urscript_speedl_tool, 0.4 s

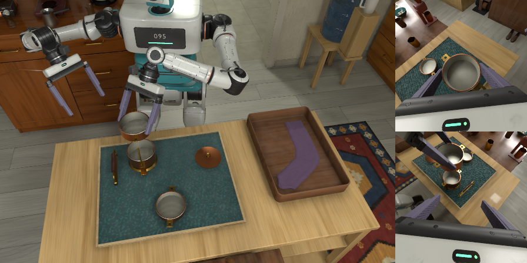R -410 825 832, 42 82 -39, -68 0 -73, 128. L -223 849 746, -32 78 -54, -86 0 50, 110. Base. Camera 1086, 0 77 64, 100 0 0

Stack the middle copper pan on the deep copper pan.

speedl(in_tool([0.000, 0.000, 0.000, 0.00, 0.00, 0.00]), a=5) # right
rq_move(0) # right
speedl(in_tool([-0.042, 0.001, 0.049, 0.00, 0.00, 0.00]), a=5) # left
rq_move(55) # left
set_base([0.000, 0.000, 0.000])
